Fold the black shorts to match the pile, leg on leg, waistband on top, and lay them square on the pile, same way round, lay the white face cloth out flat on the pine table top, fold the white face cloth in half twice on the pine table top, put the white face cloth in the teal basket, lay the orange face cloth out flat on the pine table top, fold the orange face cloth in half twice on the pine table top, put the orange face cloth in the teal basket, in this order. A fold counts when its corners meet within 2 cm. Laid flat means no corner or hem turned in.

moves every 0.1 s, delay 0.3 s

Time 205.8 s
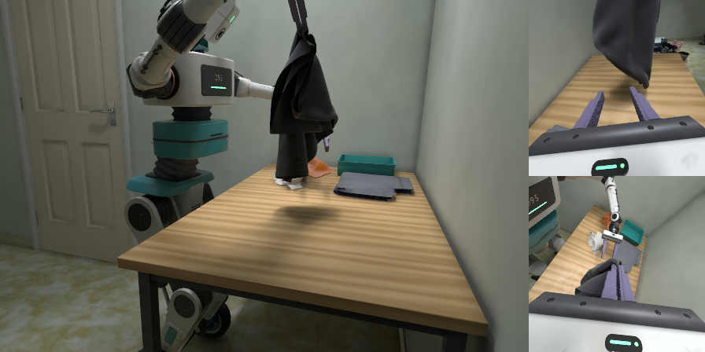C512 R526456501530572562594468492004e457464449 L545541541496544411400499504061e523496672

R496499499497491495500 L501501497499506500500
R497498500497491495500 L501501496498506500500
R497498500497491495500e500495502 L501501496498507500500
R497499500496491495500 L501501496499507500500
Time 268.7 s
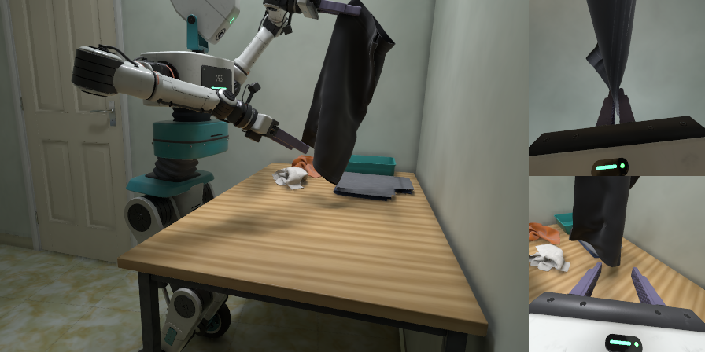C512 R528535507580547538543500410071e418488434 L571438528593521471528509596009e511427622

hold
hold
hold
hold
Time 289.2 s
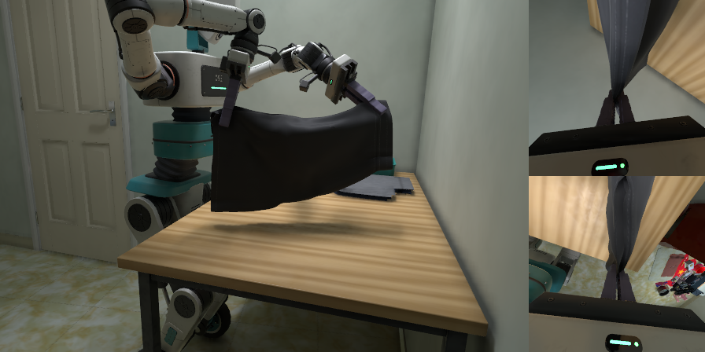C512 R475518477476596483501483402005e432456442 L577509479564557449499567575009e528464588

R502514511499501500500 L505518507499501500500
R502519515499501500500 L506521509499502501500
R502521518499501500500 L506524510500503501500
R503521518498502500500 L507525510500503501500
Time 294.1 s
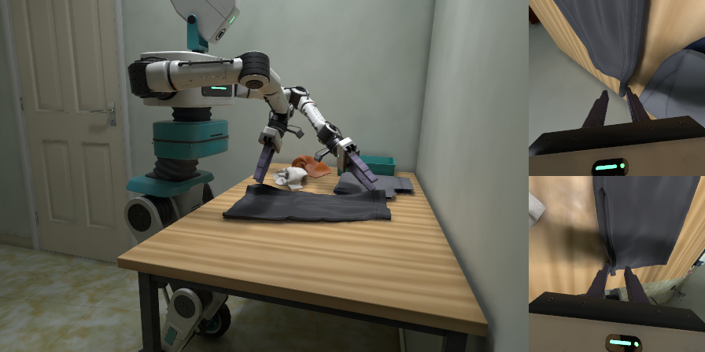C512 R497568544469589466480459411037e494481503 L591567532547554430515573567048e538499641

R502473494512495494506 L478474509513500507506e494453494
R501479485509491495500 L475480503512495508500e496470492
R500482473506489496505 L472483498510491509504e499480486
R498485464505488496500 L472485494510490508500
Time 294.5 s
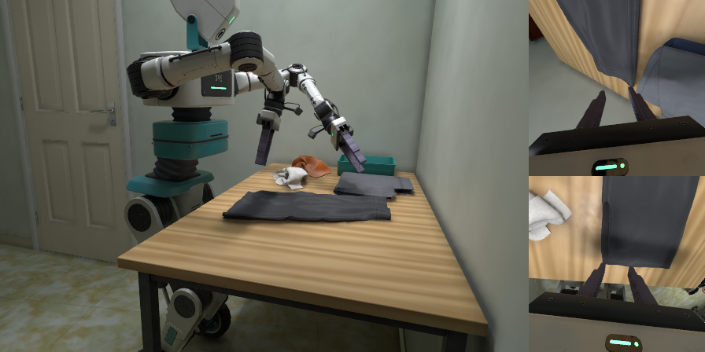C512 R498554545480597485481481404060e489471488 L583554540540567438514563577060e536476645

R497487459504489496504 L473486492509490507505
R497488457504490496500 L475488490508491507500
R497490457503490497505 L477490490508491507505
R496492457503489497500 L477492489508491507500
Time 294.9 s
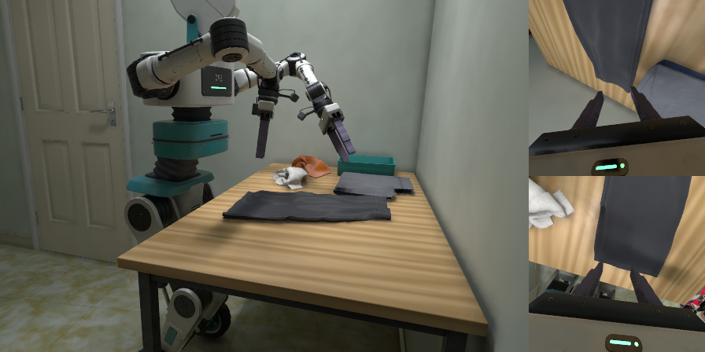C512 R498546532489599492496492400069e480466471 L571546539538580454497551586069e535465640

R496494457503489496505 L476494488508491507505
R497496458503488496500 L476496489507490508500
R498498461502487497504 L476497489506489507504e495490469
R499499465499485497500 L476499490503488506500e494491474
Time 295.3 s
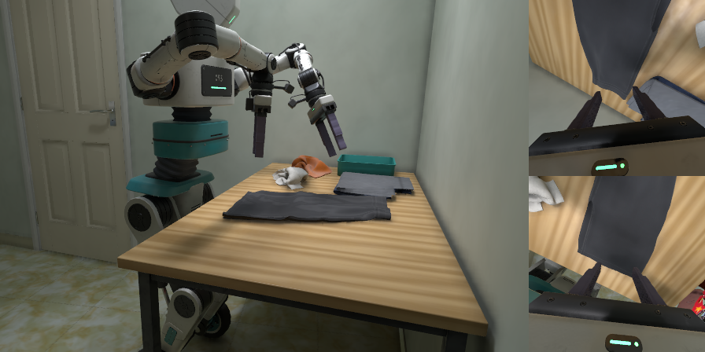C512 R496542513496600497512497401079e464467453 L561542534535588469480539590079e534457628

R499500467497484497504 L477500490499487505504
R499500469496484498500 L478500491498487504500
R499500470496484498504 L479500491498487504504
R500500470496483497500 L479500489498487504500
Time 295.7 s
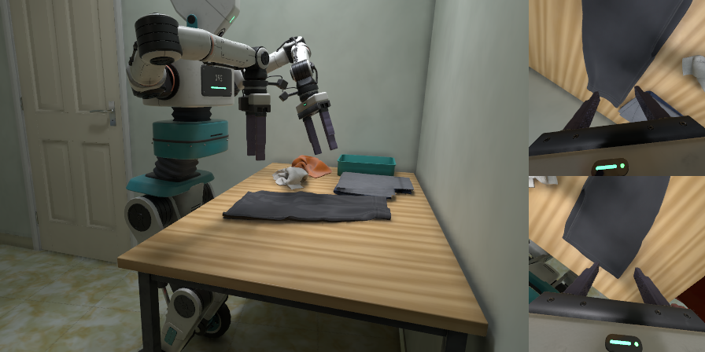C512 R495541497502600498533498406087e447471442 L550541530530593480461531587087e532453615

R500500471496483497504e476502493 L479500489498487505504
R500500473496484498500 L480500490498488505500
R500500474496484498504 L481501490498488504504
R500500475496484497500 L482501489498487504500
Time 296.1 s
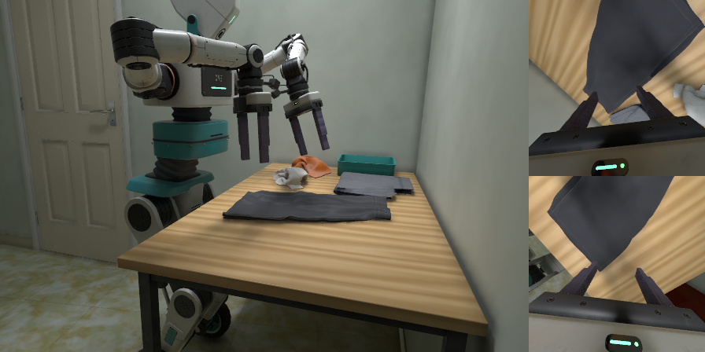C512 R495541483507600494555491417095e436474437 L541541526528595484443530576095e530452608

R500500477496484497503 L482500489498487504500e494497486
R501500481496485498500 L485500490498489504500e494497488
R501500484497488498500 L488500492498491503504
R501500489498491498500 L492500494498493502500
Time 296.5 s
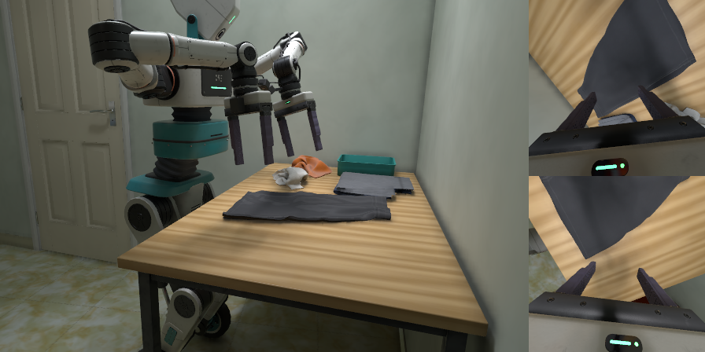C512 R495541472513599491573484434102e426476435 L532541521525596486427528562099e528452601

R500500493498494499500 L494499496499495502500
L497500498
R500500499
R500500500500500500500
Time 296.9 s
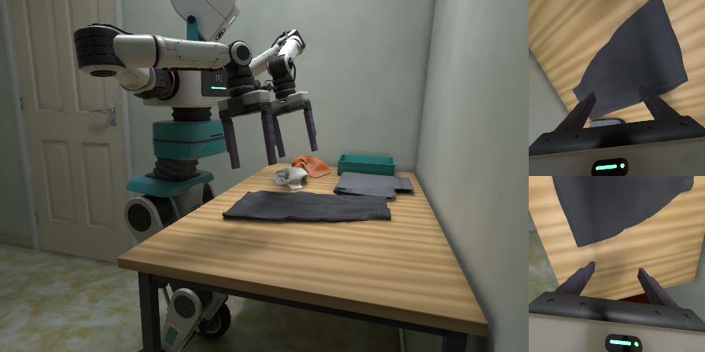C512 R495541466518598490583480448101e419478434 L528541518523596486418527551103e526451597

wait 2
R503500501500498500500
R507500501499495499497
R511500502498492498500
R515501502497489497500
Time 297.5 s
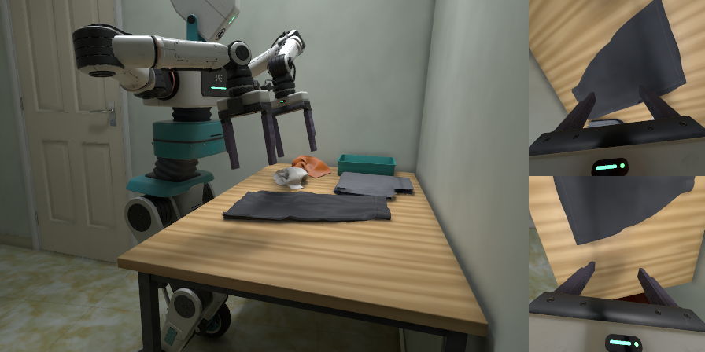C512 R495541465518598489583479449101e419478434 L527541518522597487418526551103e526451596

R519501503497487497500
R523502504497485497495
R524502505496484496500
R524503506496484496497
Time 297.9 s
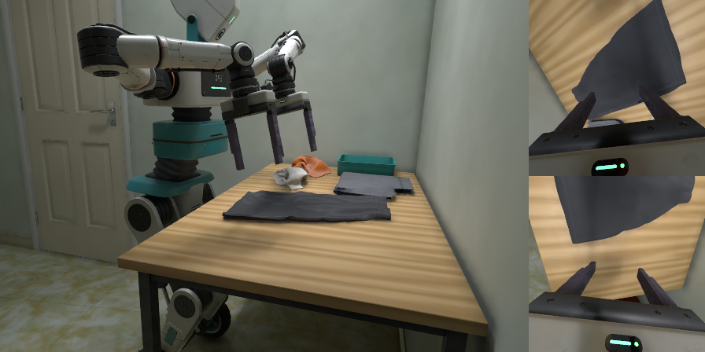C512 R500542466521597489588476460098e421478434 L527541518522597487418526551103e526451596

R524503506496484496500
R525504506496484496500e512498502
R525505506496484496500
R525505507496484496495
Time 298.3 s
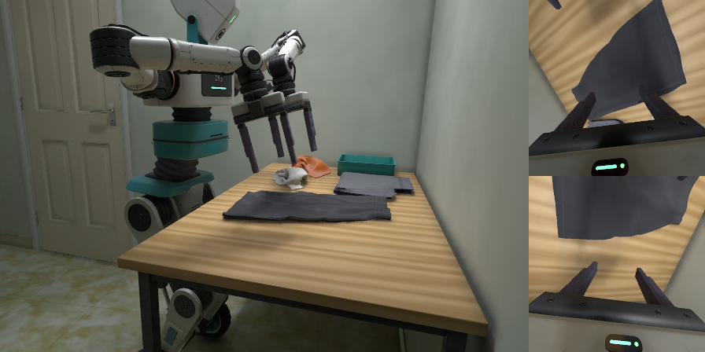C512 R510543468529595489594470483090e427478435 L527541518522597487418526551103e526451596

R526506508496484496500
R526505508497484496497
R526506508497484496500
R527506508496484496497
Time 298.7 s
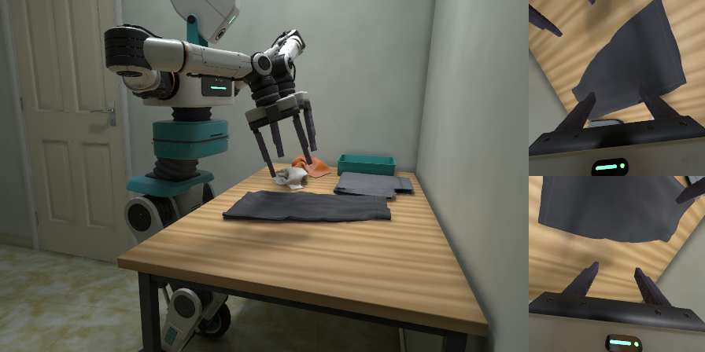C512 R521545471536593491593465508085e433478436 L527541518522597487418526551103e526451596

R527506508496484496500
R527506508496484496497
R527507509496484496500
R528507509496484496500
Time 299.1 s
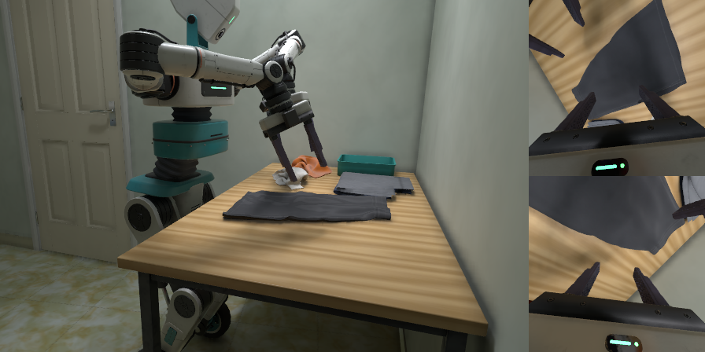C512 R533547474543590496586461532079e440480438 L527541518522597487418526551103e526451596

R529507509496485495500e516502507
R529507510495485494500
R532507511494486492500
R535508512493487491500
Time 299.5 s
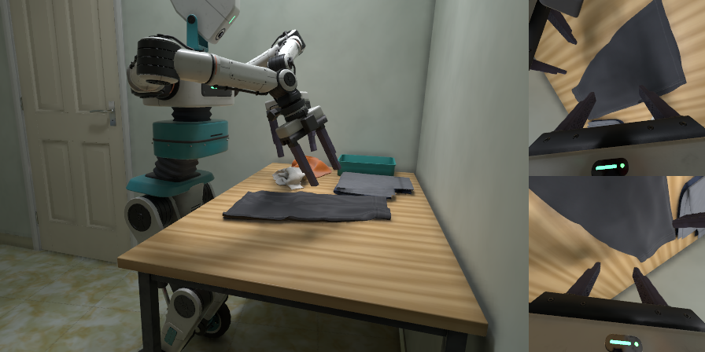C512 R545550478548588502573459555076e448482440 L527541518522597487418526551103e526451596

R537508514493487491500
R538509515493487491500
R537511515493488491500
R536512515493488491500
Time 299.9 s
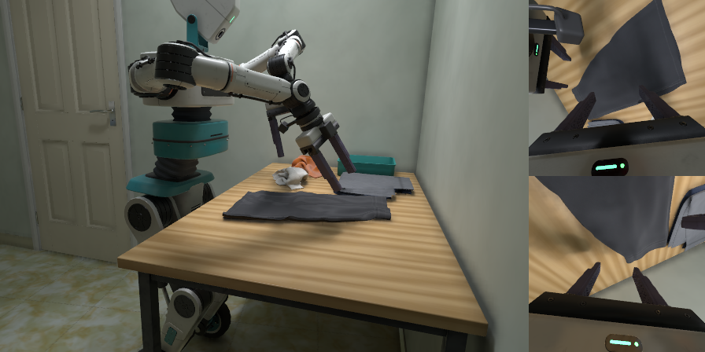C512 R559554483556583505555459573076e456484444 L527541518522597487418526551103e526451596

R533513514493487491500
R529515513493487491500
R524517511493488491500
R518519509493489492500
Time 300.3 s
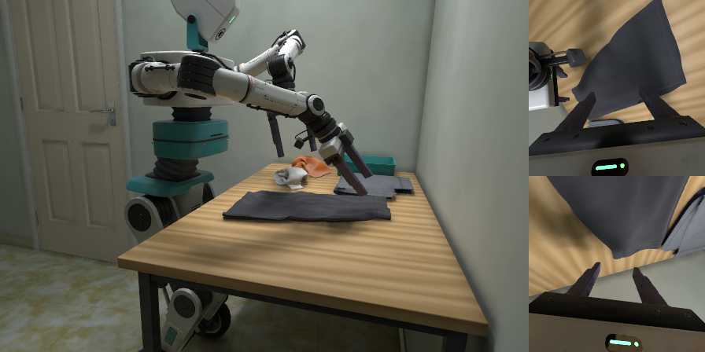C512 R575558489564576508534462586076e466489451 L527541518522597487418526551103e526451596

R511525507496493495500
R507529505
R504524503
R502516502
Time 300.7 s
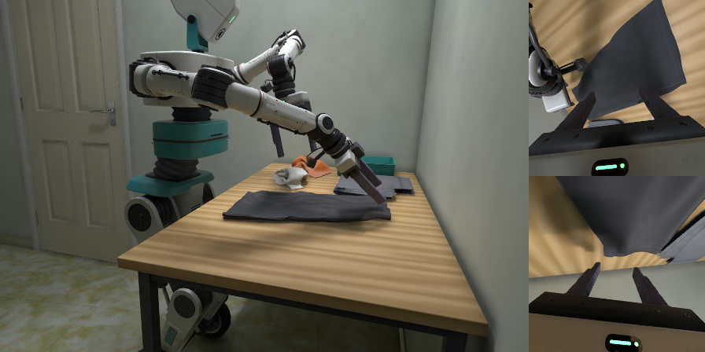C512 R586566494571569513513469594076e472496458 L527541518522597487418526551103e526451596

R500508501
R500503502
R501500504
R502499506
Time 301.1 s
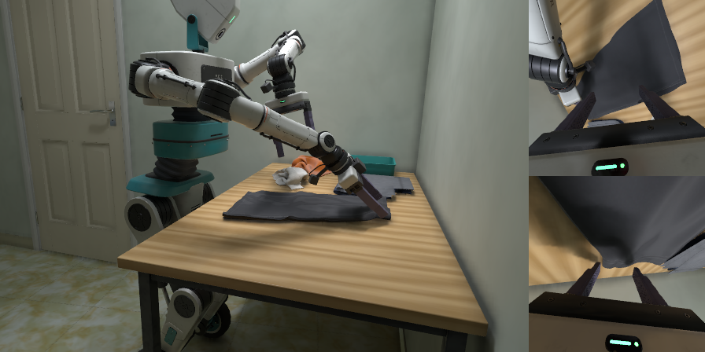C512 R588576496572568514510469595076e474502461 L527541518522597487418526551103e526451596

R502499507
R502499507
R501499508
R502499508
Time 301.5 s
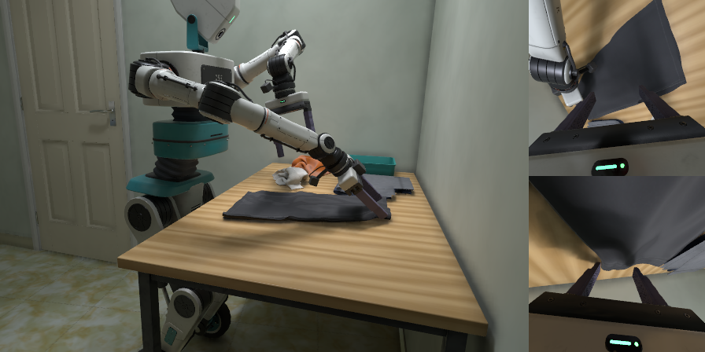C512 R589577497572568514510469595076e475503462 L527541518522597487418526551103e526451596

R502498508
R502497508
R502497508
R502497507
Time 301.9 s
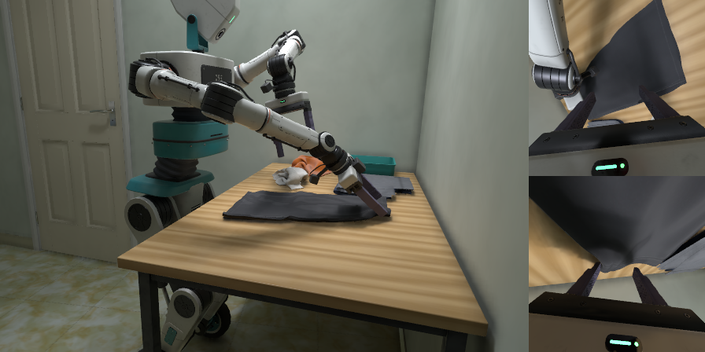C512 R589576501572568514510469595077e476503464 L527541518522597487418526551103e526451596

R501496506
R501496505
R501498504
R501499503
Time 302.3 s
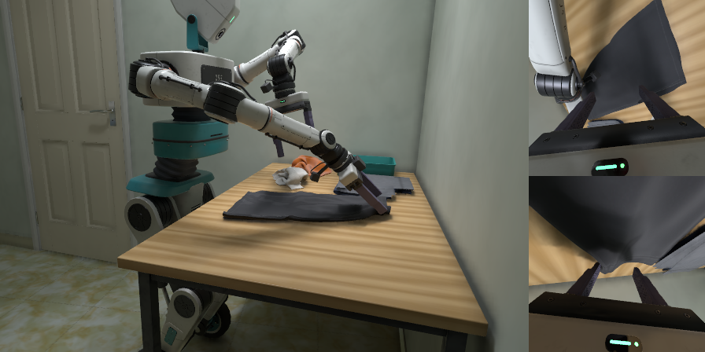C512 R590575504572568514511469595077e477503465 L527541518522597487418526551103e526451596

hold
hold
hold
R500499501500499500500 L500500502500499500500
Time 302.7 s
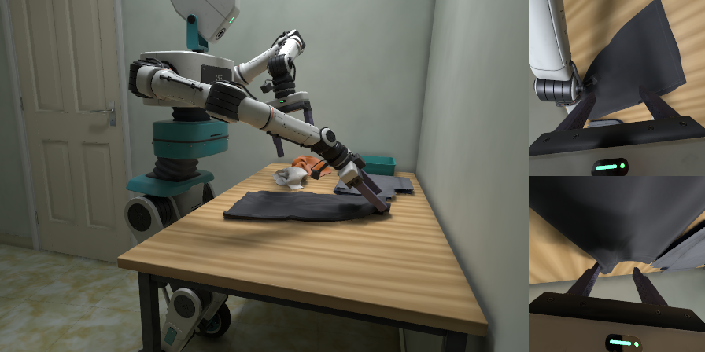C512 R591574506572568514511469595077e478503466 L527541518522597487418526551103e526451596

R500499502 L501500505
R500499503499499500500 L502501510500498500500
R500499505498498500500 L502502513500497500500
R500498506498498499500 L503502516500496500500
R499498506498498499500 L503502519500496500500
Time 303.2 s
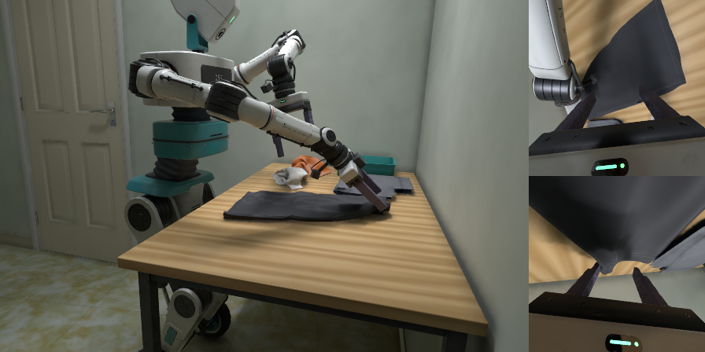C512 R591574506572568515510469595077e478502466 L527541519522597487417526550103e526451597

R499498507498498500500 L503502520500496500500
R500498507498498500500 L503502520500496500503e500495514
R500498507498498500500 L503502520500496500500e500495514
R499498507498498500500 L503502519501496500500e501496514
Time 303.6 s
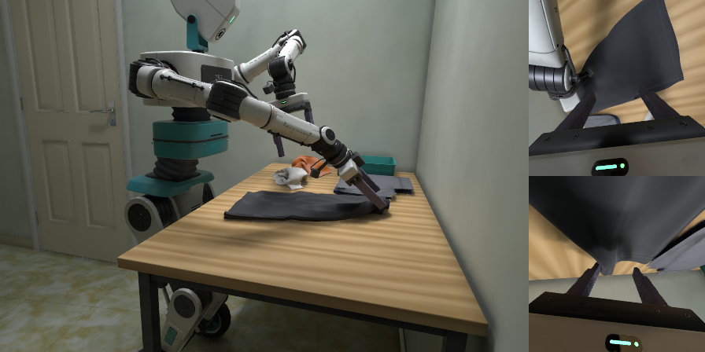C512 R590573508572568515507472596077e479502467 L528542525523597488415526545103e527450602

R499498506499498500500 L503503517501497500500e501498512
R499499505499498500500 L503502514500497500500e501498511
R500499503 L502501511
R500499503 L501500508500498500500
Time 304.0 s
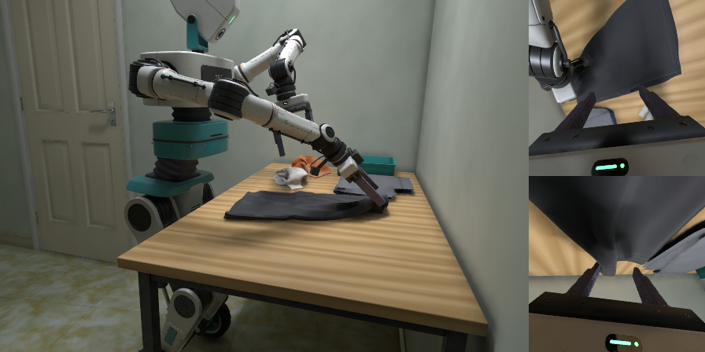C512 R590572511572568515504475597077e480501468 L530543534524596489412526540105e528448609

L500501504
R500500501500499500500
hold
hold
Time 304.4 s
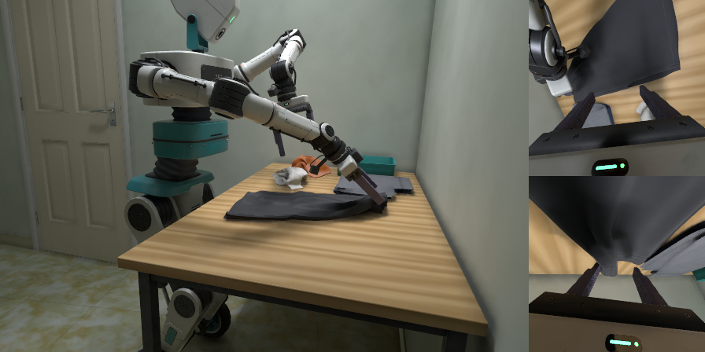C512 R590571513571569515502476597077e480500468 L531544539524596489411526537106e528447613

R500500500499501500500 L500500502
R501500501498501500500 L500500505
R502501502497501501500 L499500509499500501500
R502501501496502501504 L499500512498499501500
